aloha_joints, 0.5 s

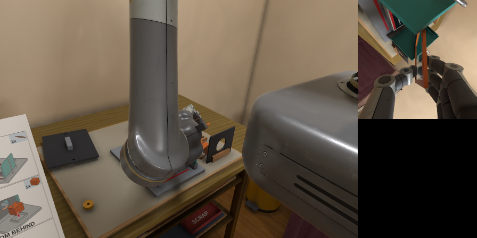R joints -8 68 27 135 117 -120 16, 429 -19 184, 54 -76 -37, 67 12 73, 0, tips 0 -10 176, 30 10 178, 0 10 178, -30 11 178. Torso joints 977. Base. Camera 19 363 504, 69 -57 -45, -61 -79 7
[-0.145, 1.187, 0.468, 2.348, 2.047, -2.092, 0.271, 0.00, 0.000, -0.010, 0.176, 0.030, 0.010, 0.178, 0.000, 0.010, 0.178, -0.030, 0.011, 0.178, 0.977, 0.000, 0.000, 0.000]

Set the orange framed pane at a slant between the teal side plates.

[-0.146, 1.238, 0.445, 2.288, 2.021, -2.114, 0.295, 0.00, 0.000, 0.006, 0.168, 0.030, 0.001, 0.174, 0.000, 0.003, 0.175, -0.030, 0.002, 0.174, 0.977, 0.000, 0.000, 0.000]
